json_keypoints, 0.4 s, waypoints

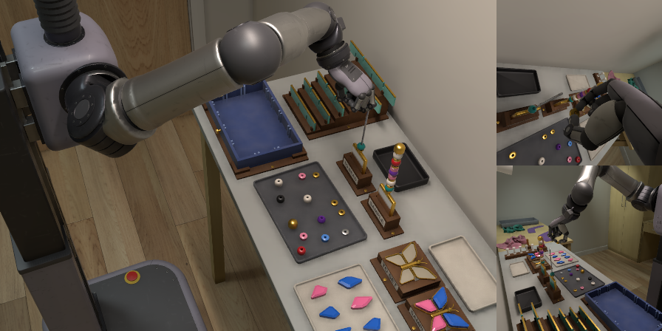R 550 -167 223, 0 0 -100, 50 -87 0, 4, tips 14 27 90, 15 49 91, 6 38 53, -8 36 47. Base. Camera -2 -937 1088, 26 61 -75, 92 -39 0
{"arm": {"points": [549.6, -167.3, 343.5, 543.5, -157.0, 223.5, 555.5, -177.7, 223.5], "thumb": [14.4, 26.8, 90.2], "index": [15.2, 49.1, 91.4], "middle": [5.5, 37.7, 52.6], "ring": [-8.5, 35.6, 46.9]}, "base": [0.0, 0.0, 0.000]}

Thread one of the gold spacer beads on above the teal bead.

{"arm": {"points": [585.7, -169.2, 347.8, 580.4, -160.5, 227.8, 590.5, -177.8, 227.8], "thumb": [15.3, 31.2, 88.1], "index": [15.7, 44.3, 89.1], "middle": [5.5, 37.7, 52.5], "ring": [-8.5, 35.6, 46.8]}, "base": [-0.1, 0.0, 0.000]}
